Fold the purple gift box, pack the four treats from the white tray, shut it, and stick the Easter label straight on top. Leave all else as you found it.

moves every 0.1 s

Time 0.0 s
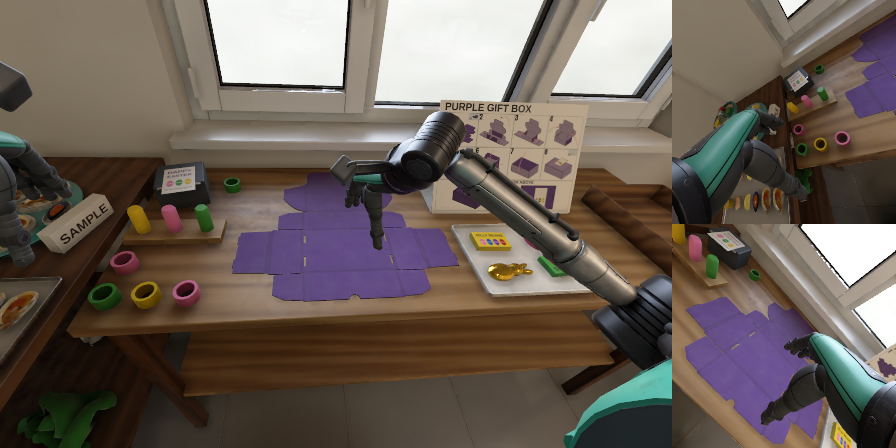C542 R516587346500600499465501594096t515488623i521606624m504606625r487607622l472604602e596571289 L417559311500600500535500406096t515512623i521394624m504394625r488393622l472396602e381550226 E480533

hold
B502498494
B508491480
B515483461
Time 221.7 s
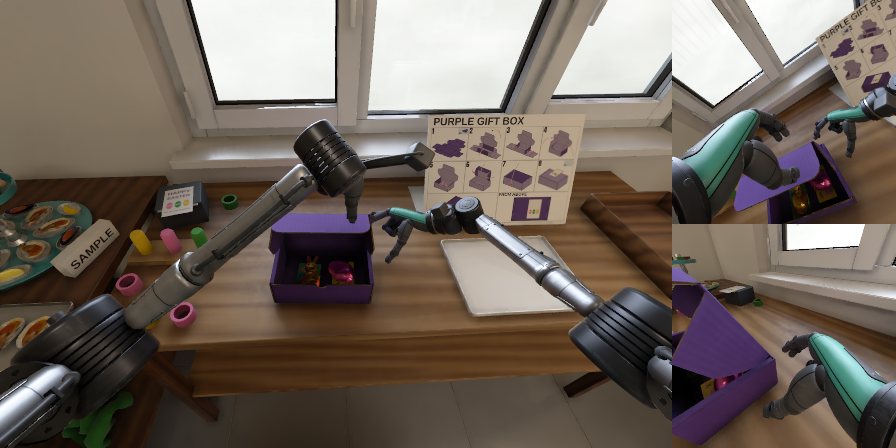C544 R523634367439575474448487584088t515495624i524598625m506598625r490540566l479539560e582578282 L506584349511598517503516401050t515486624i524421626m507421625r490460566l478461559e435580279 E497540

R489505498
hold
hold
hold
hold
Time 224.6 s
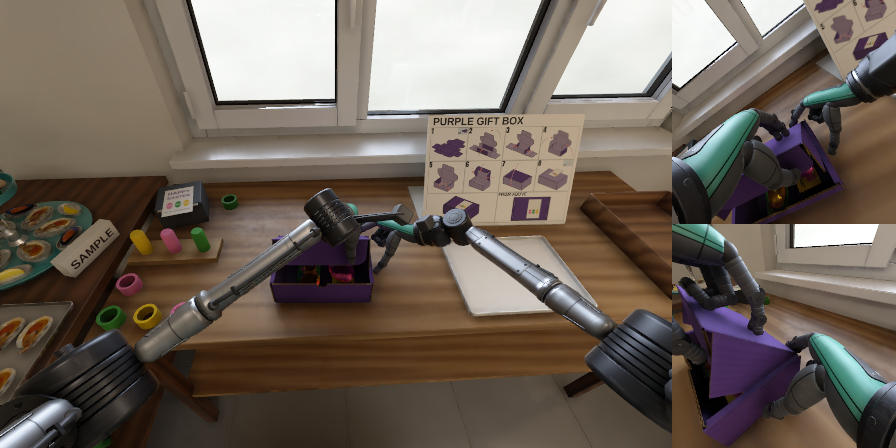C544 R517635360439576475449487585088t515495624i523599625m506598625r490540566l479539560e587581277 L507615350512599509501509400054t515489625i524421626m507419625r490460567l478461559e434588272 E497540

Ri501498500 L500516488514500500500t500492499i500504499m500505499
Ri501498500 L500517488512500499500r500500497l501500497
L500515488505500499500r500500497l500500498
L500513489498500500500
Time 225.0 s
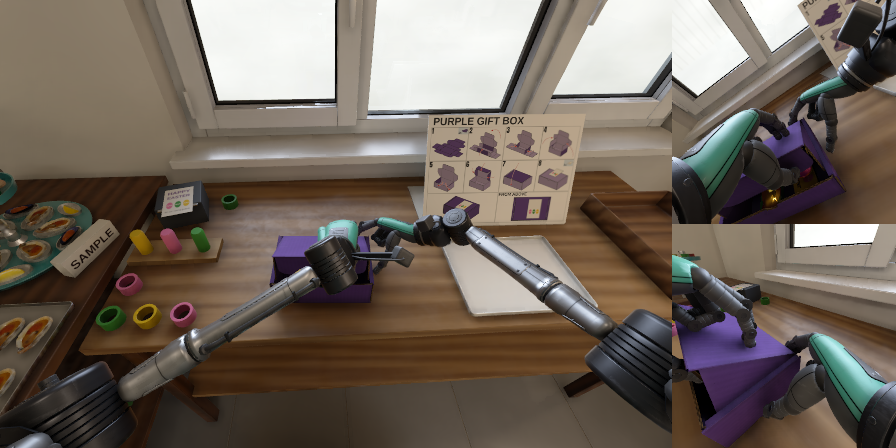C544 R517635360439576475449487585088t515495624i524598625m506598625r490540566l479539560e587581277 L507620346512596525501525403052t515487624i524421625m507418625r490460563l479461556e430593265 E497540

L500510491494500500500m499507500r500499498l500499498e499500500
L501510490493500500500e499499501
L501506488496499502500t500496500i499502500m499507500l501500500
R500500500 L501504485499499505500t500500501i500498500m499505499r500500502l500500502
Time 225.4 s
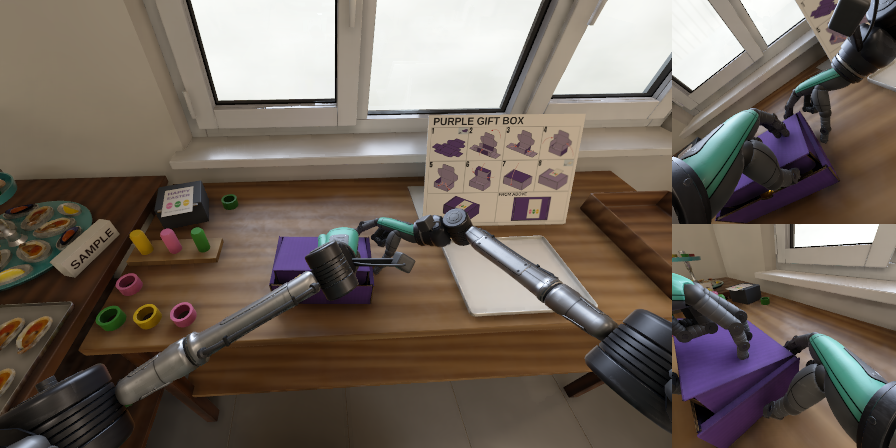C544 R517635360439576475449487585087t515495624i524597625m506598625r490540566l479539560e587581277 L507622343511597521501521402056t515488624i524421625m507414626r490459561l479460555e430593264 E497540

Ri499501500 L501503485500498506500t500503500i500494500m499501499r500502503l500500503
L501505485501498506500m500502500r500502503l500500503
L501507487t501506499i500492500m500498500r500500502
L501509489t500504500m500501500r500500502
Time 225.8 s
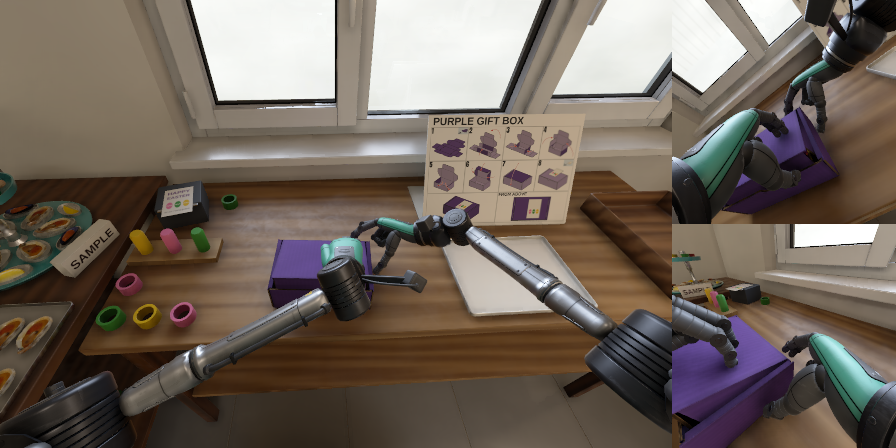C544 R517636360439575475449487585088t515495624i523598625m506598625r490540566l479539560e587581277 L507623337503597523502523403063t515491624i524415625m506411625r490461564l479460558e430594263 E497540

L500509492t500506500i500492500m500497500r500499501l500501501
L500510493i500496500r500500501
L500510495t500503500i500499500
L501509497l500500501
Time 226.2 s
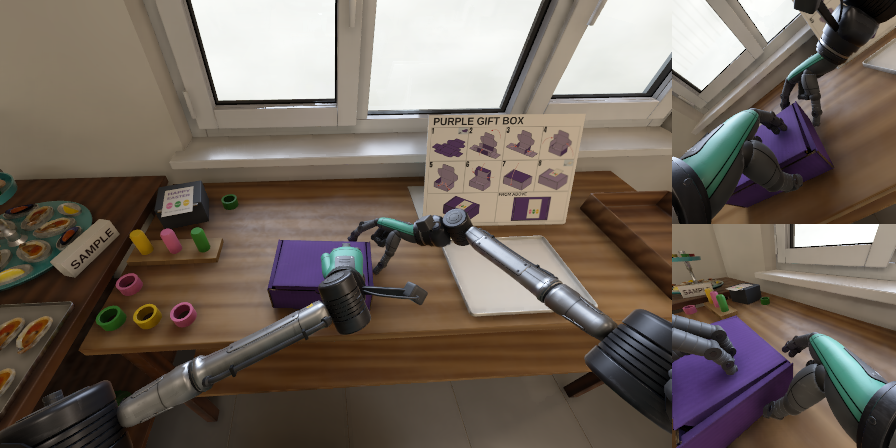C544 R517635360439576475449487585088t515495624i523598625m506598625r490540566l479539560e587581277 L507626335503597523502523403076t515497624i524408625m506405625r490460566l478461559e430595261 E497540

L500509499m500505501
L500511499m500506501
Lm500507501
Lm500508501
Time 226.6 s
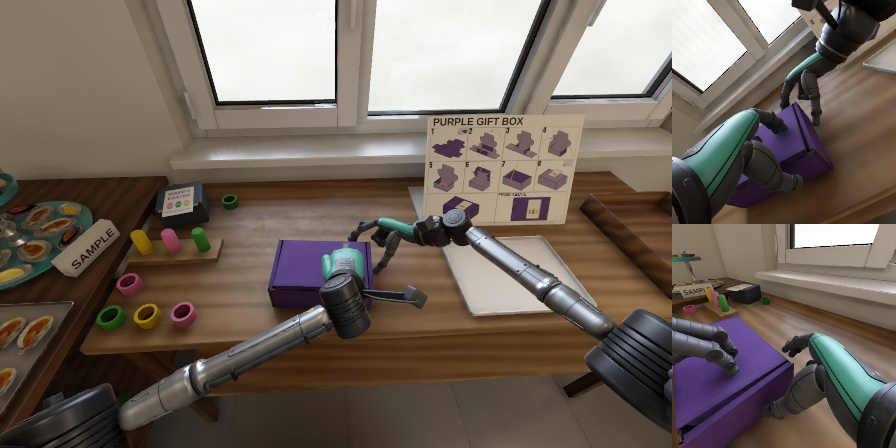C544 R517635361439576475449487585088t515495624i523598625m506598625r490540566l479539560e587582277 L508627336503597526502525403077t515498624i524408625m506404624r490460566l478461560e430596261 E497540

Lm500509502
L500510499m500510502
Lm500511502
hold
Lm500512502
Li499501500m500513502
Li499501501m500514502
R501501503 Lm500514502
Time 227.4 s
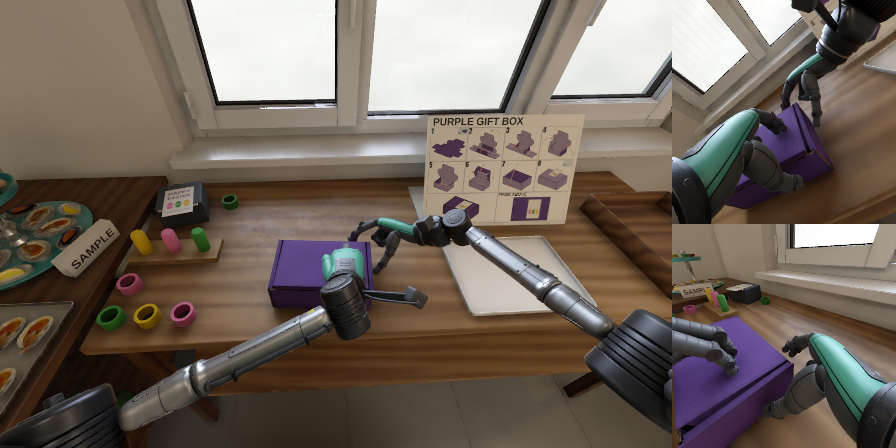C544 R517635360439576475449487585088t515495624i523598625m506598625r490540566l479539560e587582277 L508627336503596526502526404076t515498624i523409626m506405625r490460566l478461560e430596261 E497540

Lm500515502
hold
Lm501516501
hold
Li501500499m501516500
L500513498m500517500
L500515498
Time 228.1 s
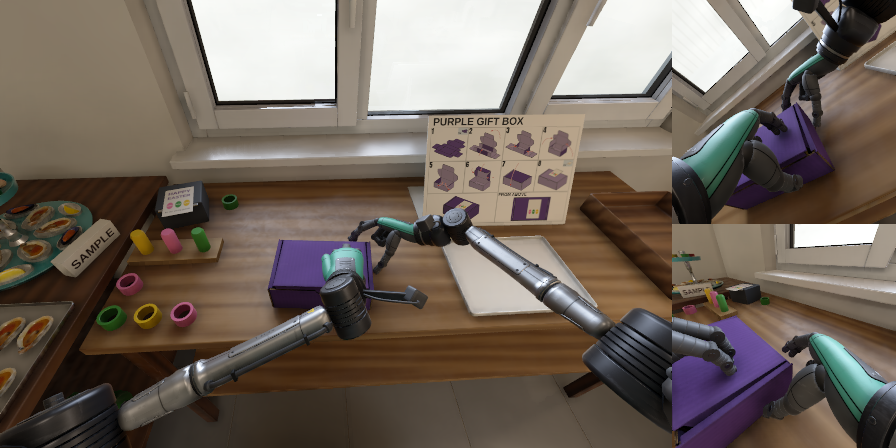C544 R517635361439576475449487585088t515495624i523598625m506598625r490540566l479539560e586581277 L508627336503596527502527404075t515498624i524410625m506406625r490460566l478461560e430596261 E497540

L500517497i500499500m500517500
L500519497
L500519497m500518500
L500519497
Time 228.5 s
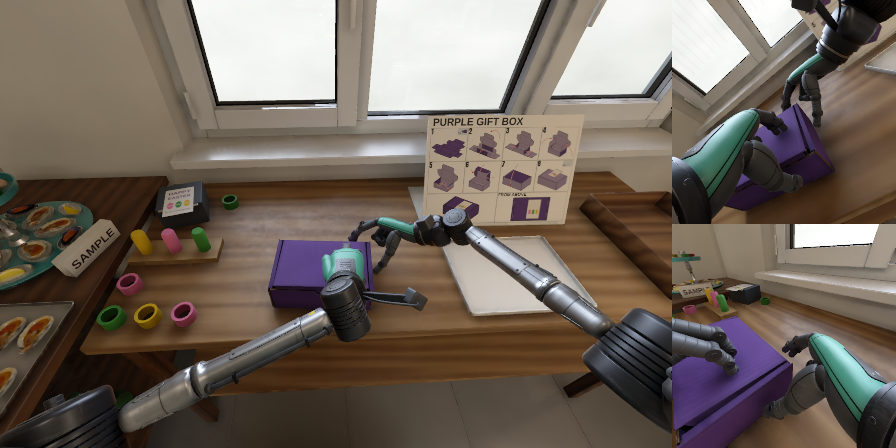C544 R517635361439576475449487585088t515495624i523598625m506598625r490540566l479539560e586582278 L508627336503596528502528404075t515498624i524409625m506406624r490460566l478461560e430596261 E497540

hold
Lm501519501
L499518497m501520501
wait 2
R506501502t500504500i500497500m500497500 L500502497m501521501
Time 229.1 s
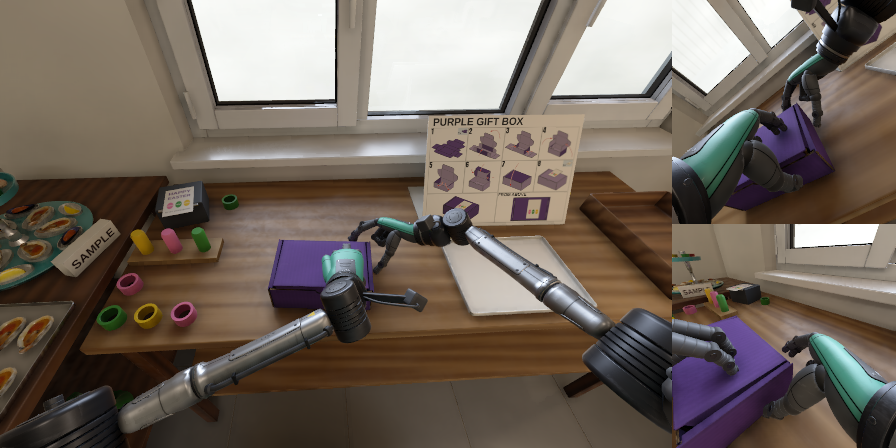C544 R517635361439576475449487585088t515495624i523598625m506598625r490540566l479539560e586582278 L508627336503596529502529404075t515498624i524409625m506406624r490460566l478461560e430596261 E497540

R512500502t500509500i500491500m500492500 L497486498t500497500i500503500m500514501e496495507
R521498502500502500500t500513500i500488500m500488500 L483474501494501495500t500494500i500505500m499507500
R525496499501505500500t500507500i500494500m500493500e519495490 L465468506497501490500i500505500m499498499
R526497492502511498500t500508500i500497500l500500499 L450471508498501487500t500499500i500501500
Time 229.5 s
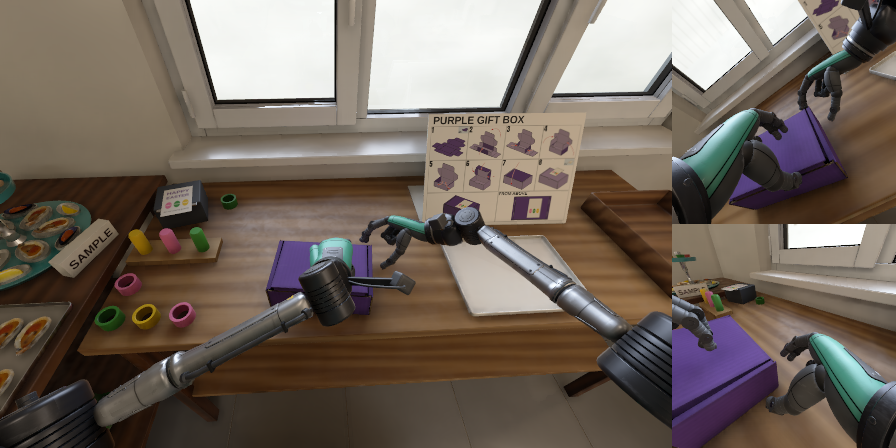C545 R524635361439576477452486586066t515506624i523588625m506588625r490540566l479539560e590580274 L501619335509597523503523403064t515493624i524413625m506416626r490460566l478461560e423593260 E497540

R522498485502516497500t500502500i500498500m500498500l500499500 L444478510499501487500t500495500i500502500m500503499r500499499l501500499
R515500478503519497500t500504500m500497500 L442488513500501488500t500498500i500502500m500499500r500499500l501500500
R507501474503519497500t501514499i500492500m500492499r500500498l500500498 L443495515500501488500t500493500i500504500m500502500l500500499e451478478
R501501475502516498500t500502500i500499500m500499500r500500501l500501500 L452498513500501490500t500501500i500502500m500498500r500500501l500500501
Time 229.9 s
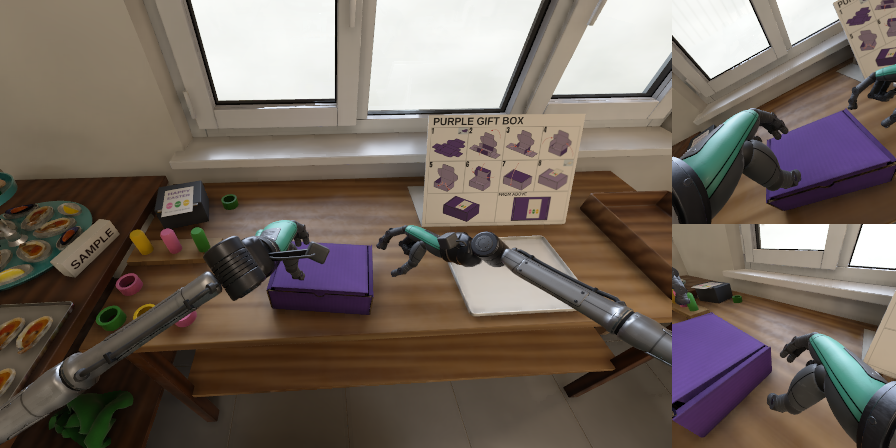C544 R531635354439579496473485595057t515512624i523585625m506585625r490540565l479539559e606576263 L479613341526594523505522403059t515490624i524415625m506417625r490459566l479461559e403587251 E497540

R497500480502512499500t500497500i500499500m500499500r500500501 L462499511500501492500t500501500m500499500
R494500483501510500500m500502500l500500501 L469500509500501494500
R492502484501510499500e496524472 L469503509500500494500
R489503485502514498500e482543460 L465514509500500492500
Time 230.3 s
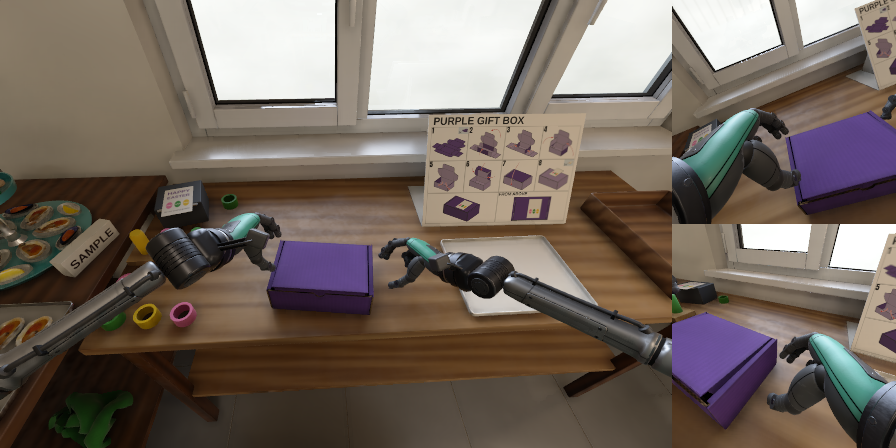C544 R529635347440580507488483598059t515510624i523584625m506584625r490540566l478539559e610576255 L465612344535591523506522403059t515491624i524416625m506416625r490460566l479461560e393580246 E497540

R488504487503517497500e469550455 L464527508500501489500
R489504492503517497500 L474539505500501488500
R491504497502515498500 L490544502500501488500
R494503500501509499500 L505544500500500491500
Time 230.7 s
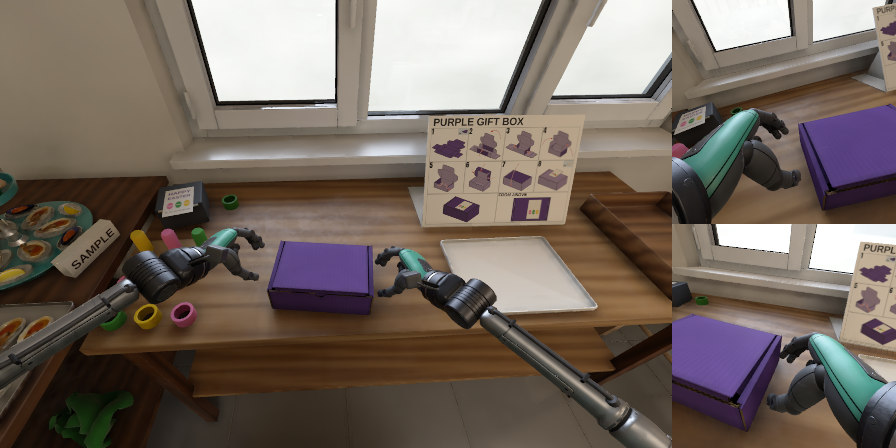C544 R525636344446581522509480597059t515509624i523584625m506584625r490540566l478539559e598594240 L456626347549584522508521402060t515491624i524416625m506416625r490460566l479461560e390579241 E497540

L510535500501500495500
L508521499
L503508500
L500501500500500500500
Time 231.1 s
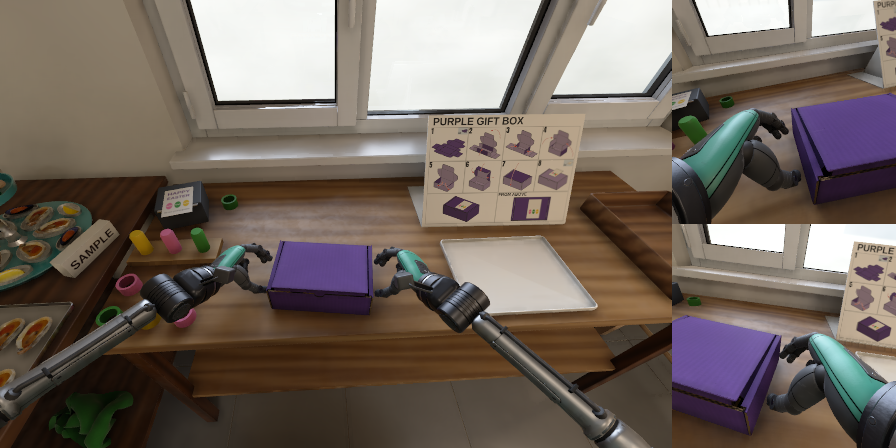C544 R524636344447581524512479597059t515509624i523584625m506584625r490540566l478539559e595596239 L458636347553582522509521403060t515491624i524416625m506416625r490460566l479461560e393583240 E497540

hold
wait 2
L500499500
R500500498
hold
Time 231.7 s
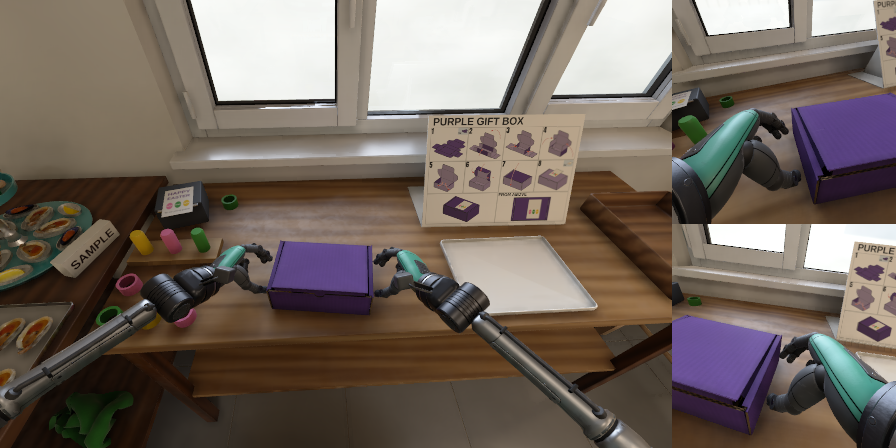C544 R524637344447581524512479597059t515509624i523584625m506584625r490540566l478539559e595596239 L458636347553582522508521403060t515491624i524416625m506416625r490460566l479461560e393583241 E497540

hold
hold
R495500495500503500500 L507500500500502500500
R490500491500505500500 L513500499500504500500
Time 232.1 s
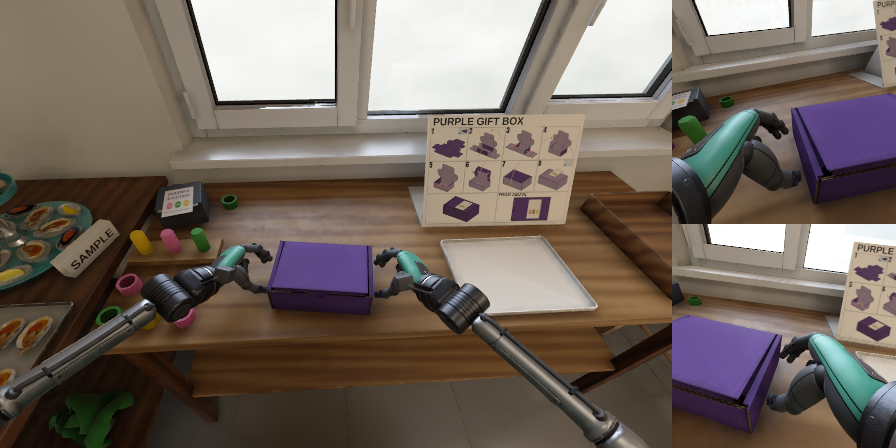C544 R524637343447581525513479597059t515509624i523584625m506584625r490540566l478539559e594596237 L459636347553582522508521403060t515491624i524416625m506416625r490460566l479461560e393583241 E497540

R489500492500504500500 L513499499500504500500
R491499497i501500500 L509500498
L508500499
Lt504501500
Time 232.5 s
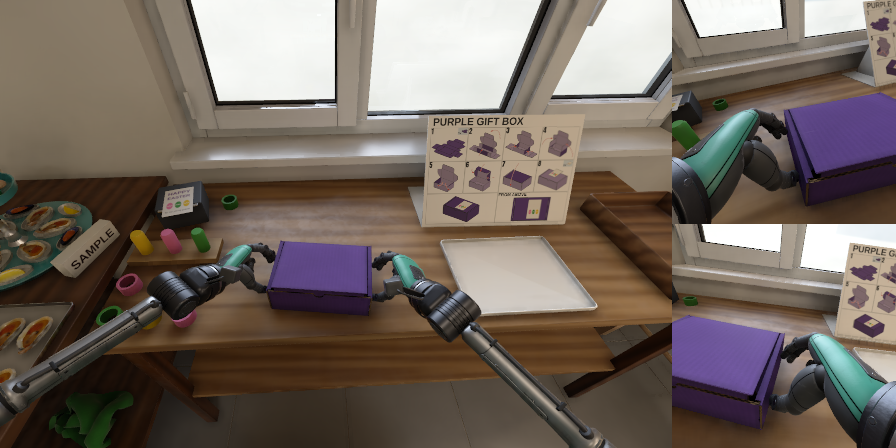C544 R522636342449582527517479596059t512511624i521585625m506584625r490540566l478539559e590599235 L462636347553582520505521402059t511490624i522416625m506416625r490460566l479461560e394583243 E497540

Rt504498500
Rt505498500 Lt506501500i503500500
Rt506498501i503499500 Lt507501501
R494499501498499501500i504499500 L507499500498501499500t508501501
R495496503494499501500t507498501 L507497502494501499500i504500501
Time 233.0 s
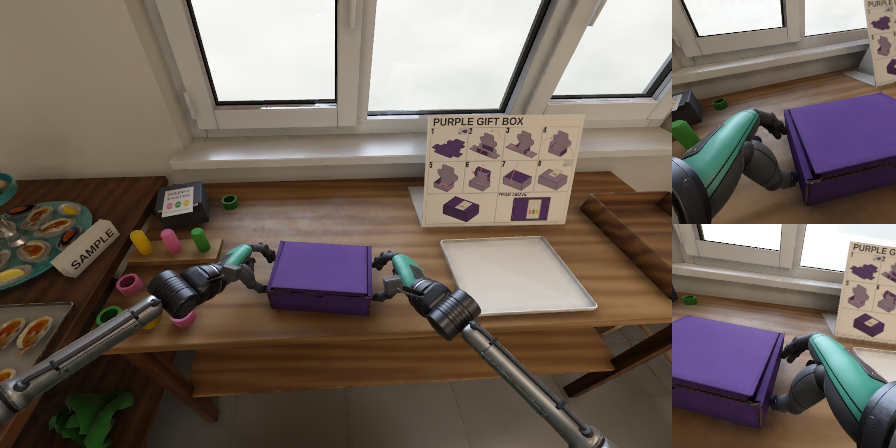C544 R522636342449582525518481597059t512510624i522584625m506584625r490540566l478539559e590599235 L462635347553582519505519402059t511490624i522416625m506416625r490460566l479461560e394583243 E497540

R495493505490499502500 L507493505489501500500t509502501
R495490508486499502500t508498500i505499500 L507491507485501500500t510502501
R495488510483499502500t508497500 L508489509483501500500i504500500
R495488512481499503500t509497500i505499501 L508489511481501500500t510502500
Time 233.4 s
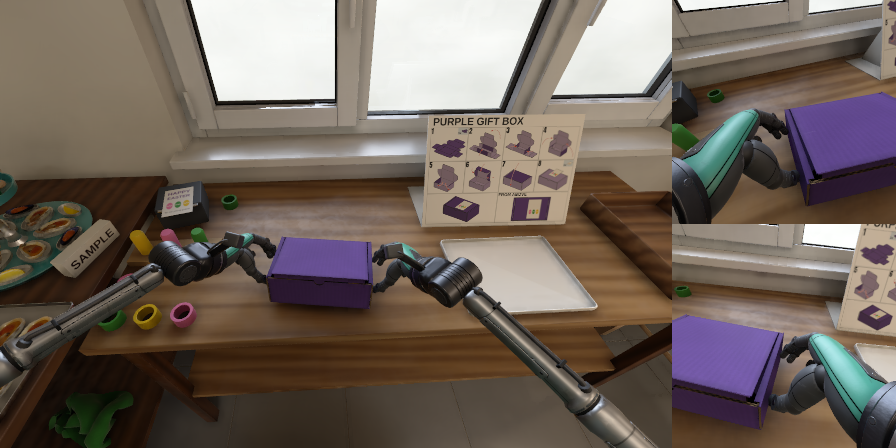C544 R522633345449585509518501598059t513510624i524584625m506584625r490540566l478539559e592596244 L461632350552585502505500400059t513490625i523416626m506416625r490460566l479461560e394578251 E497540

R494488513480499503500 L509489512480501500500t511502500
R494487513480499503500t509498500 L509489513479501501500t507502500i502500500m500501500
R494488514480499503500t509498500 L509490513479501501500t503496500i500502500m500503500r500500499l500500499
R494490515480499503500t510497500 L509491514480501500500t503492500i500504500m500504500r500500497l500500497
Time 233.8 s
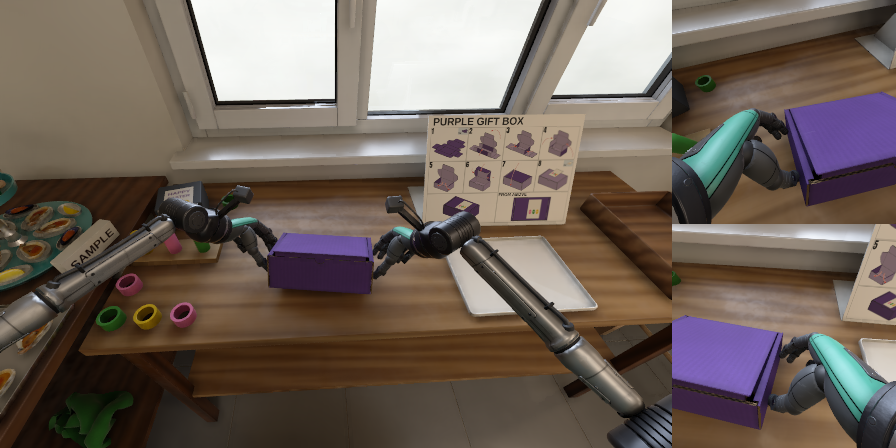C544 R522629349447583485518528594059t514509624i524584626m506584625r490540566l478539559e589593258 L462628355551583478505472404058t512490624i522416625m506417625r490460566l479461560e400575264 E497540

R494491515481499503500i503500500 L509492514481500500500t503494500i500503500l501500497
R495492514481499503500 L509494514481500501500t504496500m500501500r500500497
R495493514483499503500t509498501i502500500 L508495513482501501500t505498500i502503500m500499500r500500497l500500498
R495494514484499503500 L508496512484501500500t505500500i502502500m500498500
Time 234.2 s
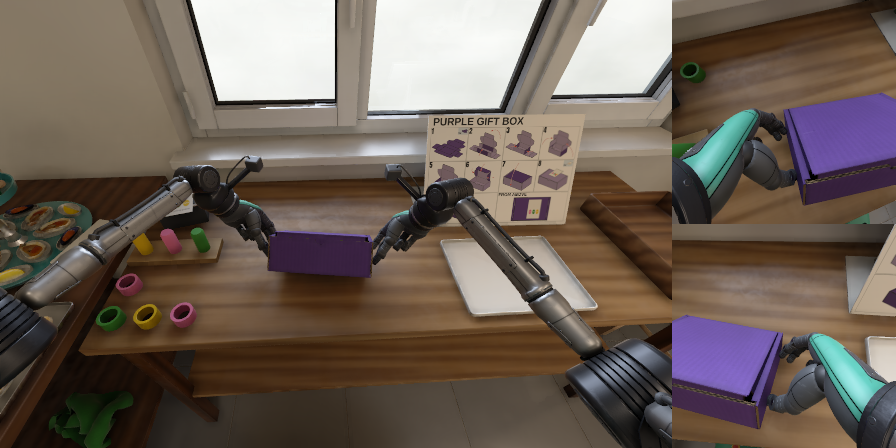C544 R523627354445576465517551584060t515508624i525583626m506584625r490540566l478539559e582588272 L462626360550576458506448415056t509487624i521415625m506419625r491460562l479461556e412570277 E497540

R495495512486499502500 L508497511486500500500r499499499
R495496510488500502500t508499500i502501500 L508498509488500500500t506501500m500498500
R494497506492500502500t502502500i500499500m500498500r500500499 L508498505492501500500r500500501l500500501
R494497503496500501500t501508500i499496500m500496500r500500498l501500498 L507498501t506502501r500500502
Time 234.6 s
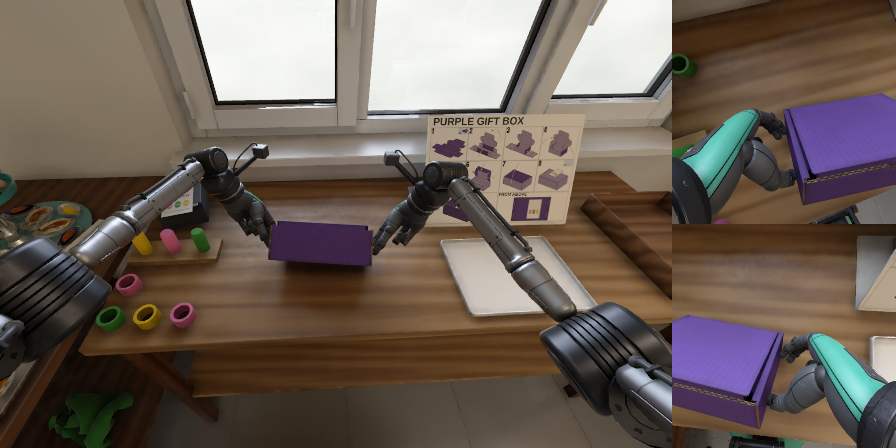C544 R523626357444569454516564575059t514510625i523584626m506584625r490540566l478539559e576583280 L463625363549569447507437423057t509487623i521414625m506417625r490459562l478461556e424564286 E497540

R494498498502500500500t501513499i499493500m500493500r500500497 L507499497501501499500l501500502
R494499493508500500500t502511499m500495499r500500497l501500497 L505500493507500498500
R495500489513500500500t503506500i501495500m500499500r500500497 L504501488512500498500i503502500r500500501e463516477
R495501487517499500500t503499500i502497500m500502500r500500497l500500498 L504501485517501498500
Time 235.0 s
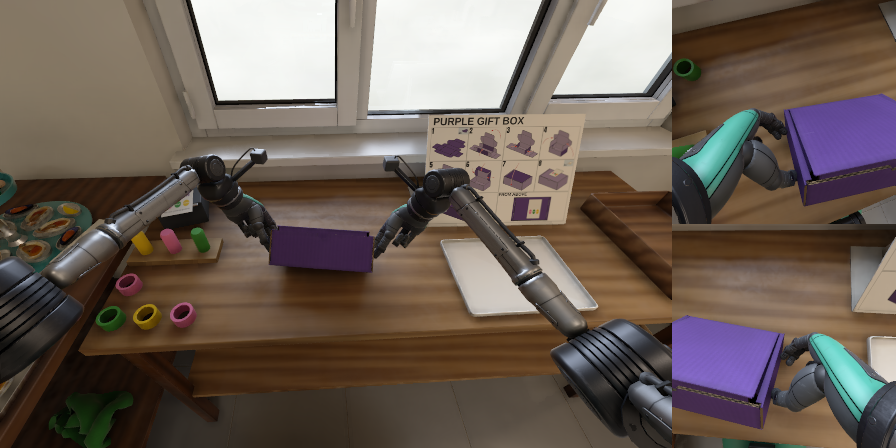C544 R522626355445575463518554582047t512519624i521583626m506579625r490540562l479539556e579586276 L463625361549575455506446416057t510488624i522415625m506417625r490459564l479461558e418567282 E497540

R495502486519499500500t503496501i502498500m500504501r500500497l500500498e522514470 L504503484519501497500
R495504486520499500500t503495500i502499500r500501498l500501498 L505504485520500496500r500500501
R494505486520499500500t503495500i502500500 L505506485520500497500
R494506487520499500500t503495500m500502500r499501501l500501501 L505506486520501497500
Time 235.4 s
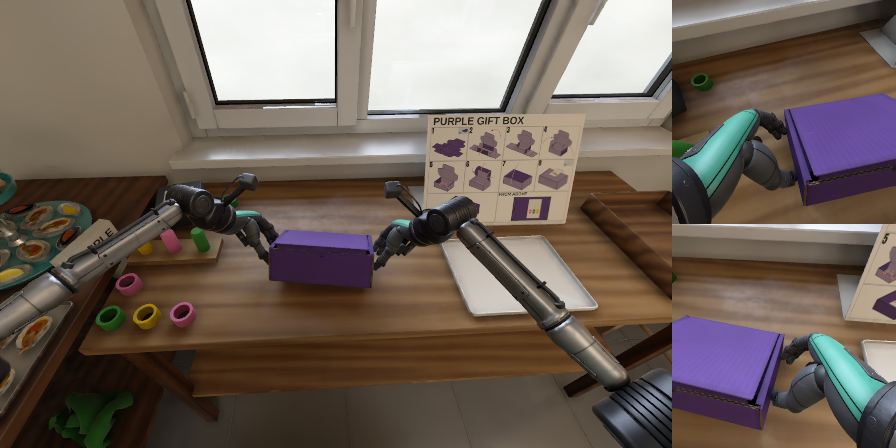C544 R522628351447583484518529594050t512516624i521582625m506582625r491541560l479540554e587591264 L463628356550584478506471404057t510489624i522416625m506417625r490459565l479461558e403573269 E497540

R494507488520498500500t503495500i502501500l500500502 L505507487519501497500
R494508489519498500500r500500502 L505508488518501497500
R494509490518499500500r500500502l500499502 L505509489517501497500
R495510490518499500500t503496501r500500502 L505509490517501497500
